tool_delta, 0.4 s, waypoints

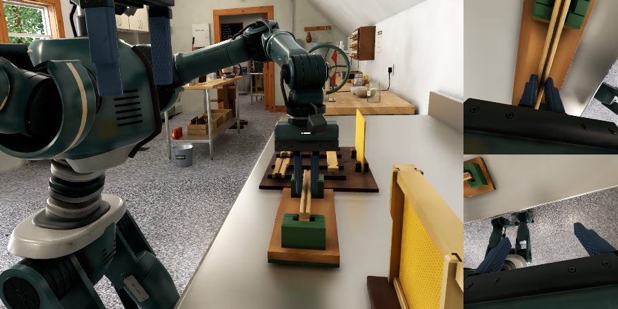R -95 18 408, -1 100 1, -22 1 -98, 110. L 129 244 688, 1 100 -1, -98 1 21, 15. Base. Camera 1224, -1 25 97, 100 4 0

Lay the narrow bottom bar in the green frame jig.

L499501511500500500493 B500500500
